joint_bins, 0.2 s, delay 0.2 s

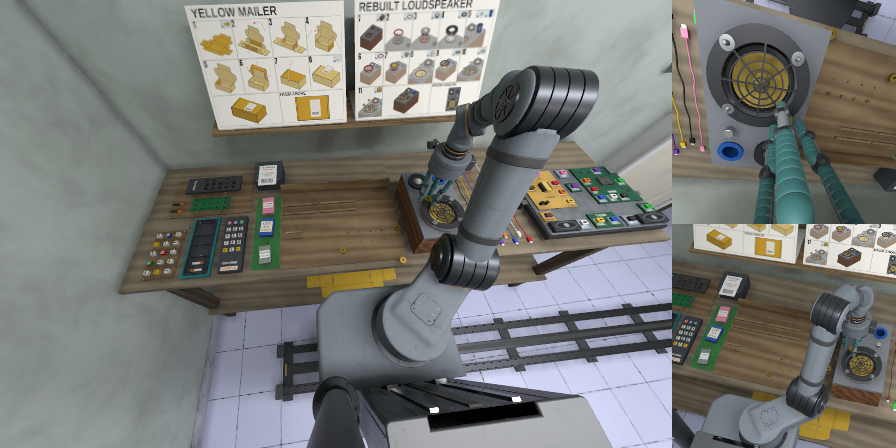R joints 50 -33 20 116 -14 52 96, 467 -212 991, 0 0 -100, -81 59 0, 35. Torso joints 794. Base. Camera 8 162 1614, 52 -5 -85, -10 -100 0

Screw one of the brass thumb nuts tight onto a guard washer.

140 111 132 122 127 131 47 69 128 128 128 128
